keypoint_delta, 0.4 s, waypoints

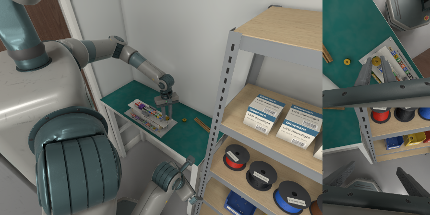R 82 750 367, 35 88 33, 51 12 -85, 128. L -1 787 807, 0 100 0, -94 0 -33, 27. Base. Camera 883, -3 66 75, 100 5 0

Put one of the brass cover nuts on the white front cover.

R500500500500500500500500500 L498504499511501504487501497 B500500500
